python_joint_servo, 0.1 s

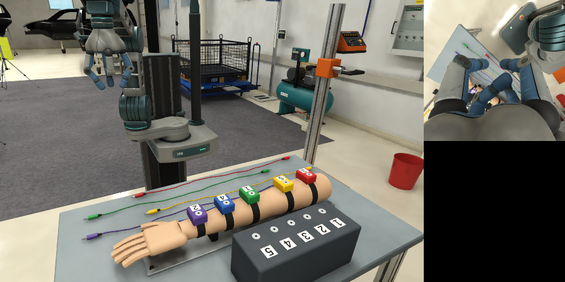R joints 84 -59 -12 78 0 114 -115, 283 -264 373, 0 0 -100, 0 100 0, 40, tips 0 -29 158, 29 0 158, 0 31 157, 25 0 112. Torso joints 531. Base. Camera 1150 -339 552, -81 40 -42, 44 90 1
arm.servo_j([1.474, -1.029, -0.203, 1.360, 0.000, 1.985, -2.016])
arm.gripper.move(0.040)
arm.move_thumb(0.000, -0.029, 0.158)
arm.move_index(0.029, 0.000, 0.158)
arm.move_middle(0.000, 0.031, 0.157)
arm.move_ring(0.025, 0.000, 0.112)
torso.move(0.531)
base.move(0.000, 0.000, 0.000)

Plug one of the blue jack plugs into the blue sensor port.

arm.servo_j([1.441, -1.027, -0.179, 1.356, 0.000, 1.965, -1.985])
arm.move_index(0.028, 0.000, 0.157)
arm.move_ring(0.025, 0.000, 0.106)
